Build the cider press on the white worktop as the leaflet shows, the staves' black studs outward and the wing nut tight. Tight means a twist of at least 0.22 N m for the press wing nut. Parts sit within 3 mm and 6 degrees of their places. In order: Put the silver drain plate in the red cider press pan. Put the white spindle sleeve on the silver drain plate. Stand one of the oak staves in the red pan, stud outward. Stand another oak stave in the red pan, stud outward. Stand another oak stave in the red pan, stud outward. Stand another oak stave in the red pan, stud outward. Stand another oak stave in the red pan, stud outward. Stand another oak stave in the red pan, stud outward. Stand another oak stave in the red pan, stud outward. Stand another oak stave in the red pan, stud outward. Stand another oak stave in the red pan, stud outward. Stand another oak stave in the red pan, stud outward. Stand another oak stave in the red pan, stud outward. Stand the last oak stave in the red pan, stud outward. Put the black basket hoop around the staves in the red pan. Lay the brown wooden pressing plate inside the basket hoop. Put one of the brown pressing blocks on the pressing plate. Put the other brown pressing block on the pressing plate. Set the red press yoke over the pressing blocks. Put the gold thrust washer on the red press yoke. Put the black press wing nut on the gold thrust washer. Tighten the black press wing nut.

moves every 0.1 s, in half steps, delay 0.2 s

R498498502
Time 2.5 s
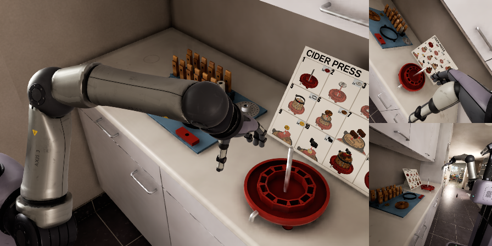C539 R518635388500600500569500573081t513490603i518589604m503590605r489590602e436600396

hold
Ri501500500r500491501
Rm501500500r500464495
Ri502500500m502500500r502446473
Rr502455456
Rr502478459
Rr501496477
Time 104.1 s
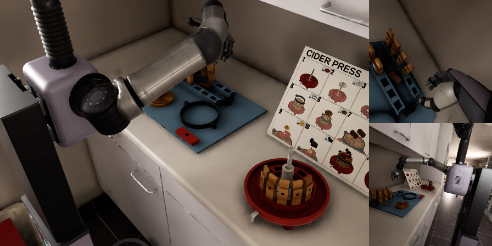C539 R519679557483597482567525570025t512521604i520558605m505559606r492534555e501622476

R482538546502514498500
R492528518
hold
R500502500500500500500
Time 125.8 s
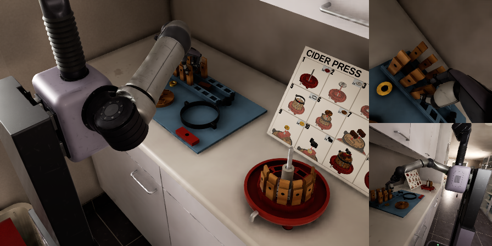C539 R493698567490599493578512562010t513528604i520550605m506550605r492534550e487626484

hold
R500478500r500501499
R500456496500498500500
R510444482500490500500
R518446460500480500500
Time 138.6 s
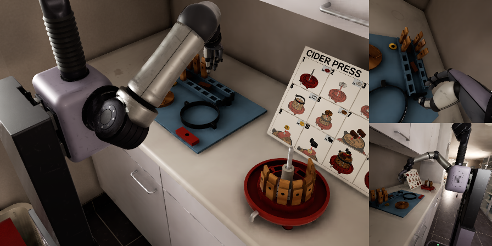C539 R510679541490597480543523587027t513520605i520559605m506559605r492533556e499600461

R456514578498546500500e446542578
R456520576498544502500e448552574
R462524566500538500500e454554564
R468528550500530500500e468554548
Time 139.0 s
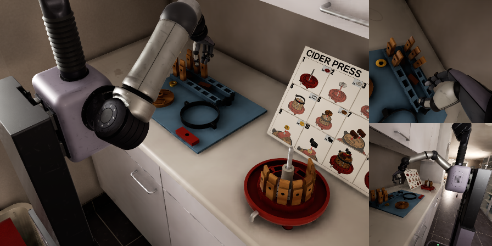C539 R502681555483597482566524571027t513520605i520559605m506559605r492533556e489607475

R478522532500520500500e484544530
R488514514
R496504504
hold
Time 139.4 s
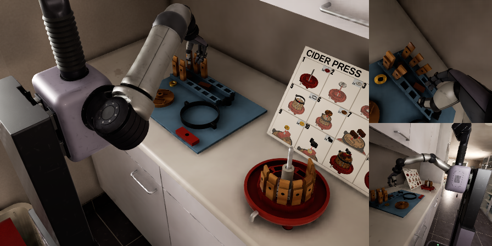C539 R498685562481597484576525561027t513520605i520559605m506559605r492533556e485615482

hold
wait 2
R500498498
R502500496
hold
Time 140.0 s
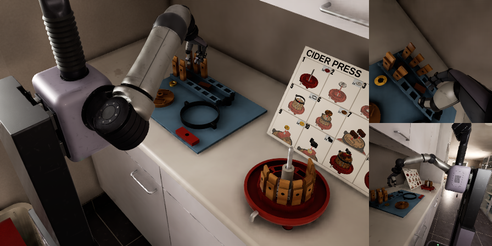C539 R498685562481597485576525561027t513520605i520559605m506559605r492533556e485615482

hold
hold
R498498500
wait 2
Re514508496
Re524514494
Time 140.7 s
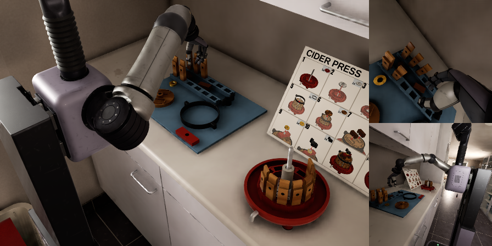C539 R498686562481597485576525561027t513520605i520559605m506559605r492533556e485615481

Re528518492
hold
hold
hold
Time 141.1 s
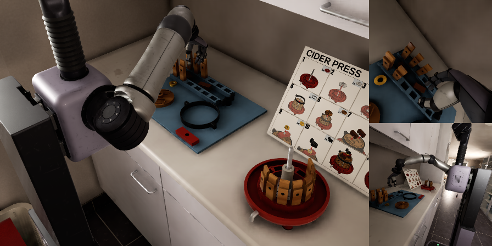C539 R498686562481597485576525561027t513520605i520559605m506559605r492533556e489617481

hold
B500505500
B500518500
B500533500
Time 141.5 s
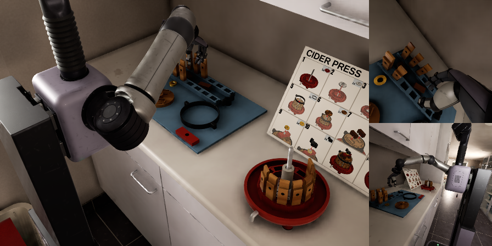C539 R498686562481597485576525561027t513520605i520559605m506559605r492533556e488618481

B500541501
B500538501
B500525500
hold
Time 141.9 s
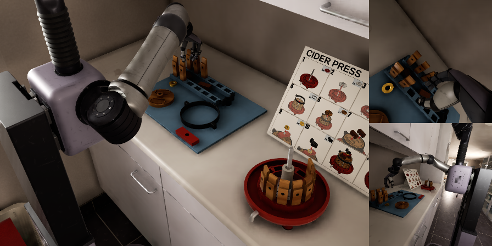C539 R489686573481597485575525561027t513520605i520559605m506559605r492533556e479618493

hold
hold
hold
R492500506
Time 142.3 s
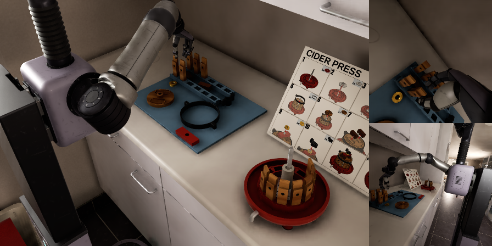C539 R487685575481597485576525561027t513520605i520559605m506559605r492533556e478617494

hold
hold
hold
R500514498
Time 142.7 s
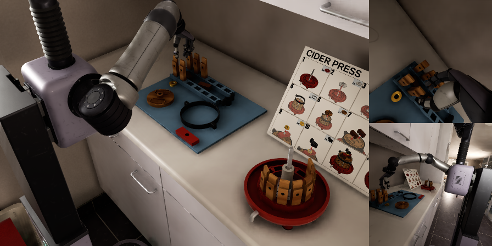C539 R487686576481597485576525561027t513520605i520559605m506559605r492533556e478618494

R498528500
R496542500
R498546500t500505500i500496500m500496500
R498544498502500498500t500506500i500495500m500495500
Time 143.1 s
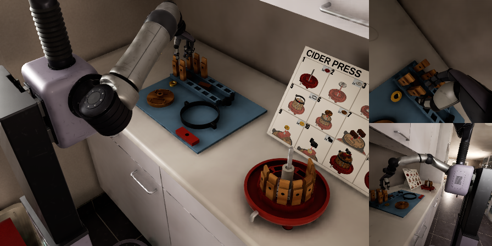C539 R487689576481597485575525561027t513520605i520559605m506559605r492533556e478619495

R498540498m500495500
R500526498t500505500i500495500m500495500
Rt500505500i500495500m500495500
Rt500505500i500495500m500495500
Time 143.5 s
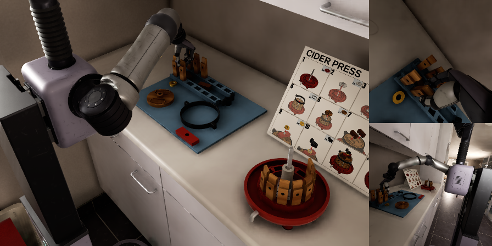C539 R487696576481597485576524561017t513525605i520554605m506554605r492533556e477622496

Rt500501500i500498500m500499500
Rt500506498m499498499r500500499
Rt501511497i499497499m499497498r500500498
Rt501513495i499495498m499495497r500500497
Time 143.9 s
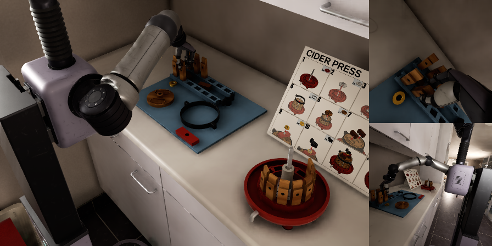C539 R487697576481597485576524561013t513526605i520551606m506551606r492533556e478622496

Rt501512496
Rt501512496i499493498m500493498r500500498
R498494498r500500498
R498476498r500500498
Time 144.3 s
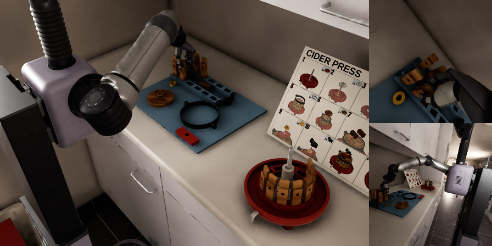C539 R487697576481597485576524561011t513528604i520551605m505551605r492533553e478622496

R500456496500502500500
R508446482500512500500r500500498
R518448464500522500500
R530458444500534500500e520446462
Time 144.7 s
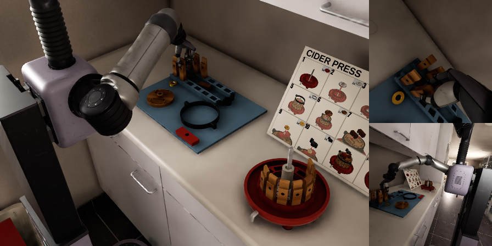C539 R487693576481597486576524560010t513528604i520551606m505551606r492533551e478619495

R538466432500542500500r500501498e522446458
R540476426502546500500
R542484426502548500500
R540490426502548500500
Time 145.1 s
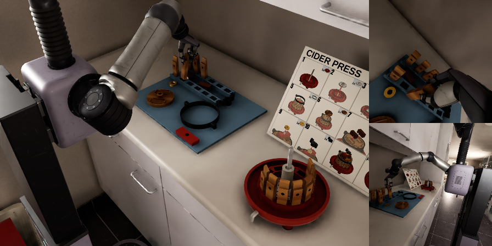C539 R493686566479597490587523543010t513528604i520550606m505550606r492534549e481609488

R540492426500548500500r499501499
R542494426500548498500e508468464
R542496426500548498500
R542496426500546498500
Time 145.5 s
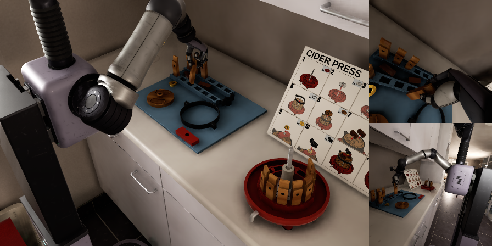C539 R500684553477597498596523516010t513528604i520550606m505550606r492535547e482601481

R540494426500546498500
R540494426500548498500
R540496426500548498500e508480468
R540496426500548498500e512484468
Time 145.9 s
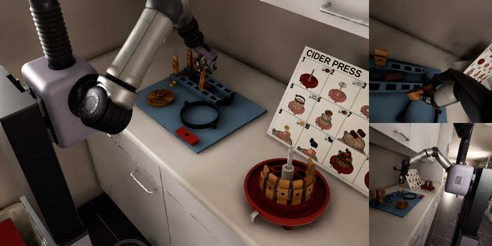C539 R508684540479598505597522488010t513528604i520550606m505550606r491535547e483597475

R540496426500548498500
R540496426500548498500
R540496426500548498500
R540494428500546498500
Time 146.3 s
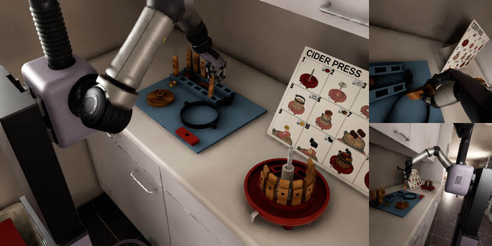C539 R516683528482598512589521460010t513528604i520550606m505550606r491535547e485594470

R540494426498546498500e512492470
R540494428498548498500
R538496428500548498500
R538496428500548498500
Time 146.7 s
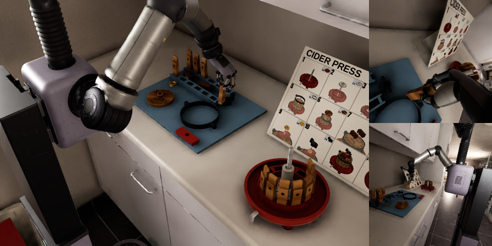C539 R524682513488598517572520434010t513528604i520550606m505550606r491535547e486592464

R538496428500546498500
R538496428498548498500e514500474
R540496428498548498500e518504472
R540496428498548498500
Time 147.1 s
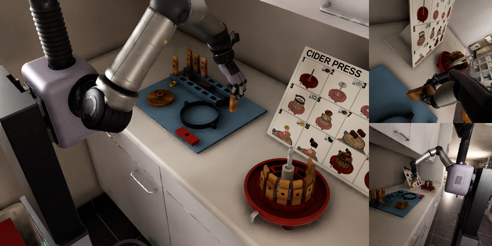C539 R531682502494598520553520418010t513528604i520550606m505550606r491535547e488591460

R540496428498546498500
R538496428498546498500
R538494428498548498500
R538494430498548498500e520510474
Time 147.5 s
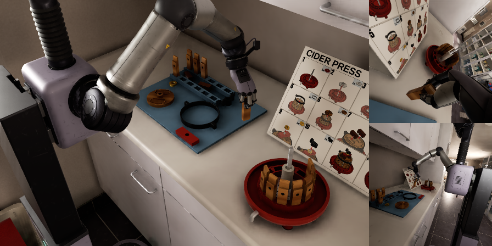C539 R539682489500598520527519406010t513528604i520550606m505550606r491535547e491592455

R540496430498548498500
R540496430498546498500
R538496428498548498500
R538494430498548498500
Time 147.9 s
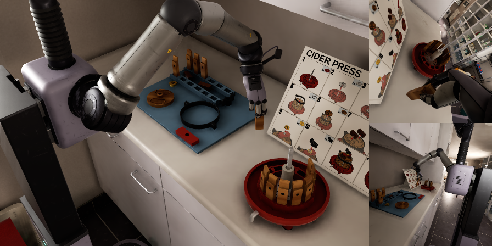C539 R546681476507598518498518402010t513528604i520550606m505550606r491535547e495594451

R538494430496548498500e526522476
R540496430496546498500
R540496430496546498500
R540496430498548498500
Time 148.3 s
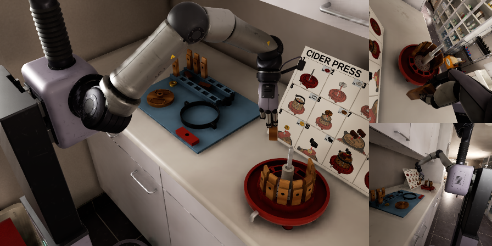C539 R554680464512598514470517406010t513528604i520550606m505550606r491535547e499597447

R538494430498548498500
R538494430498548500500
R538496432498546500500
R534500440498540500500
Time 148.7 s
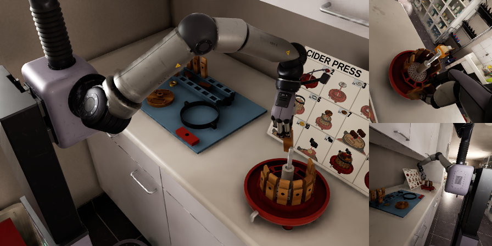C539 R561680451516598508444516419010t513528604i520550606m505550606r491535547e504603444

R528504450498534498500
R516520468498522498500
R508532484e516532492
R500528496
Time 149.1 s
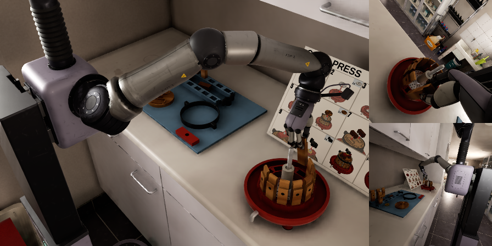C539 R568681440517598503426515434010t513528604i520550606m505550606r491535547e508610442

R498514500
hold
hold
R498498502500500500500
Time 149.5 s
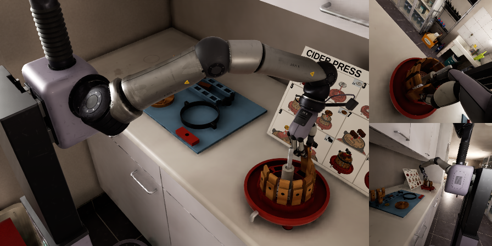C539 R569685439518598502424515436010t513528604i520550606m505550606r491535547e509613441

hold
hold
R496496502498500504500
R494496502496502508500
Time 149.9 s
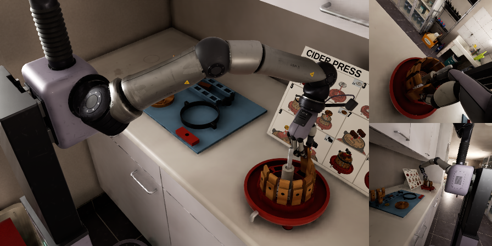C539 R569685439518598502424515436010t513528604i520550606m505550606r491535547e509613441

R492496504494502512500
R494498504494502510500
R496498502494500508500
R496498500
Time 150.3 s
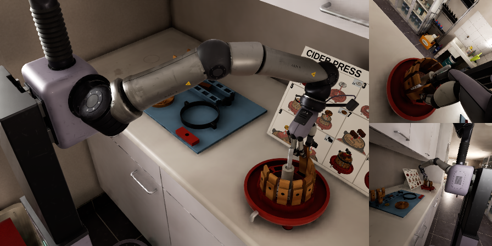C539 R568685439512599499423509437010t513528604i520550606m505550606r491535547e511616443

R496496500
Rt501511497i498493497m500493496r500501500
hold
hold
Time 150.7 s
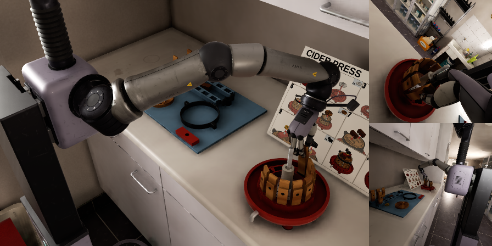C539 R568685439510599498423506436010t513528604i520550605m505550606r491536547e511617444

hold
Ri499495499m499495498
R496498502
hold
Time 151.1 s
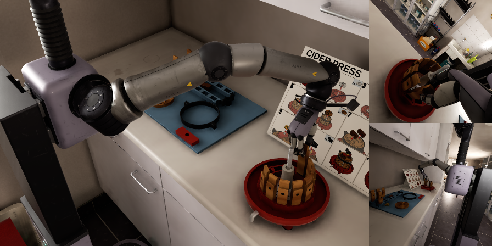C539 R568685439510599498423506436010t513527605i519549605m506549605r491536547e511617444

hold
hold
R496498500500498492500
R494498500498494488500
R494500500498494488500
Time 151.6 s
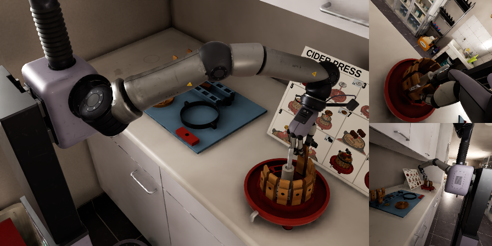C539 R568685439510599498423506436010t513527605i519550606m505549605r491536547e511617444

R494500502
R496502500
R496502502
R496504502
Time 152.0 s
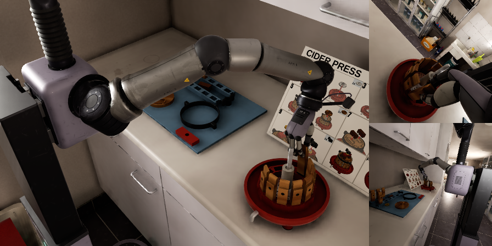C539 R567685439516599497425510434010t513527605i519550606m505549605r491536547e509613444

R494502502
R494502502
R496500502t500512497i500494498
R500502498506500504500
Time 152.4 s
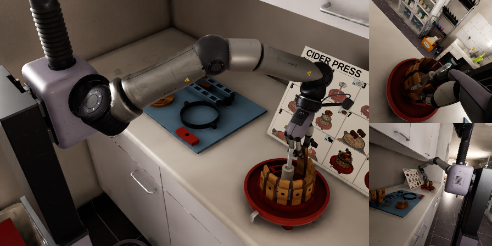C539 R567686440516599497425510434010t513527605i519550606m505549605r491536547e509613444

R504504494510500508500
R504504492
hold
R498498500502500500500
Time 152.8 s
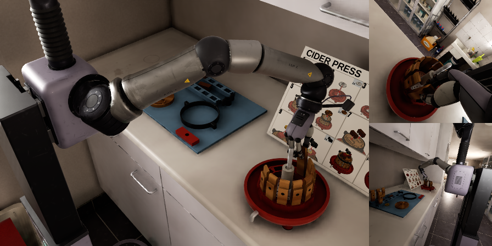C539 R567687439513599501425511435010t512527605i520550606m505550605r491536547e510615442

hold
hold
R500506498502500502500
R500514496504500504500
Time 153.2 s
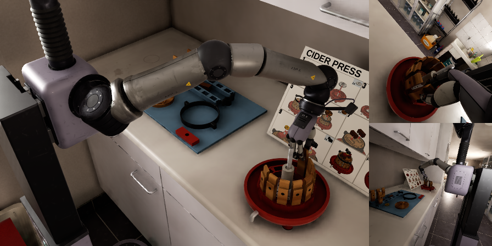C539 R567687439513599502425511435010t512527605i520550606m505550605r491536547e510615442

R500522496
R498522498t500509497i499495498m500496498
R498516500t500503499i500498499m500499499
R496510500t500499500i500501500m500501500
